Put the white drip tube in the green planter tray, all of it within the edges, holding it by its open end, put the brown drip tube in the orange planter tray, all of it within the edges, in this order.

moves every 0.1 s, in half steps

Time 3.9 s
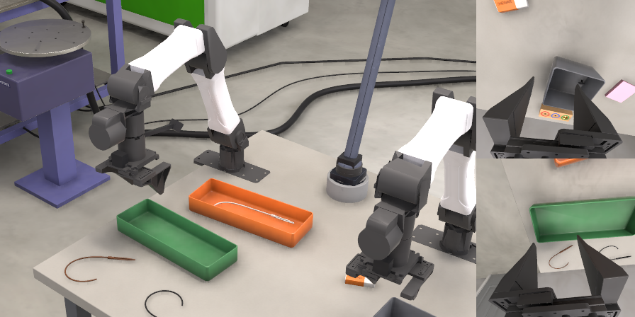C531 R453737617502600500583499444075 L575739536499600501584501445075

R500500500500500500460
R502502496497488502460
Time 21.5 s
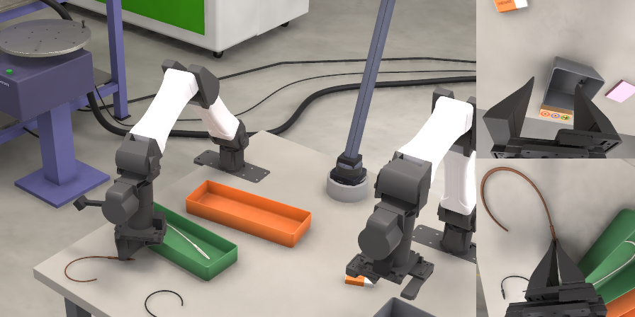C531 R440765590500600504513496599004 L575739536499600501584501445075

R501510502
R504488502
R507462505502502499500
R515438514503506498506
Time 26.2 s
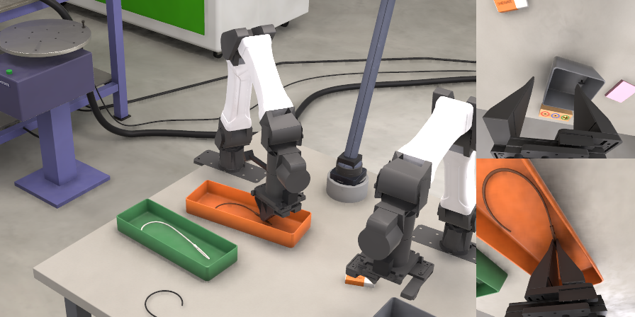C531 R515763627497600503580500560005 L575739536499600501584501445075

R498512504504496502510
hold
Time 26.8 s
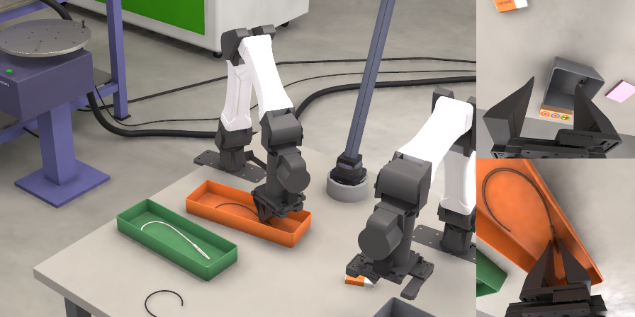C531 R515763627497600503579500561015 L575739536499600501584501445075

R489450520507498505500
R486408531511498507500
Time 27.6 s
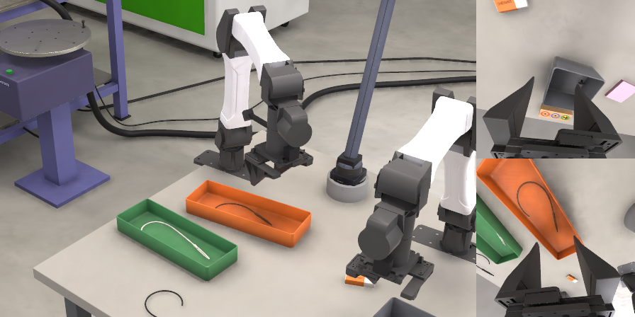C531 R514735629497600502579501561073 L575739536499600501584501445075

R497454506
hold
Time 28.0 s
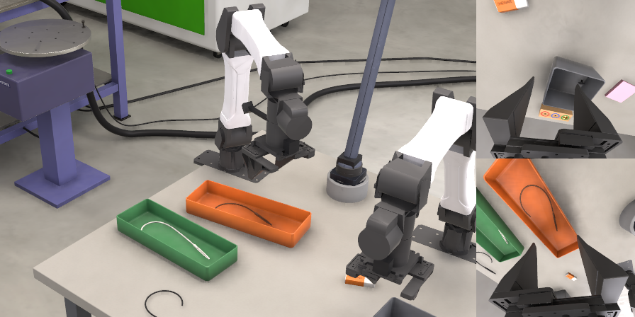C531 R514733630497600503579501561075 L575739536499600501584501445075

hold
hold
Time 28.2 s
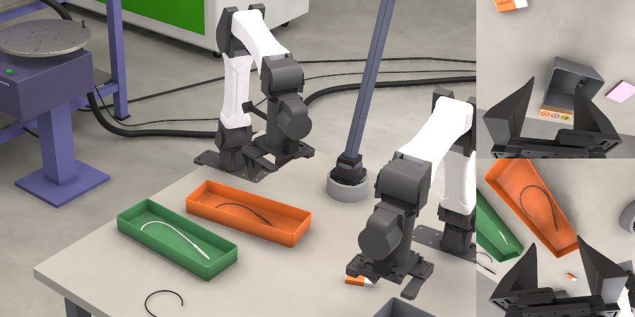C531 R514733630497600504579500561075 L575739536499600501584501445075

hold
hold
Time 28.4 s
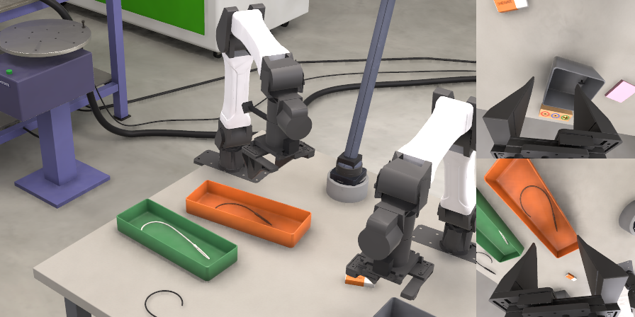C531 R514733630497600504579500561075 L575739536499600501584501445075

hold
hold
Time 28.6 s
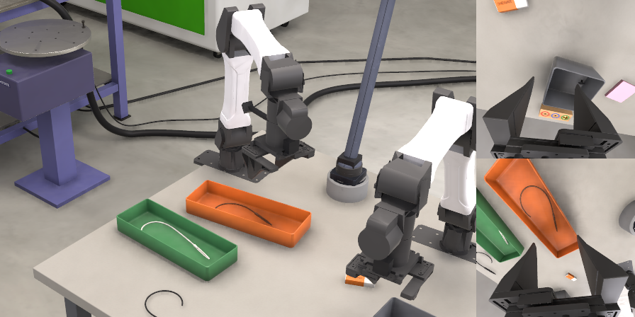C531 R514733630497600504579500561075 L575739536499600501584501445075

hold
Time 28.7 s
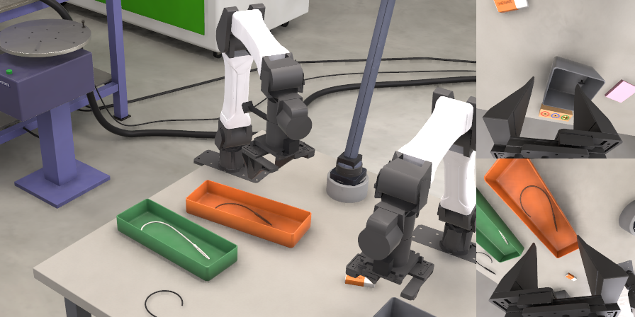C531 R514733630497600504579500561075 L575739536499600501584501445075

hold
hold
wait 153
done
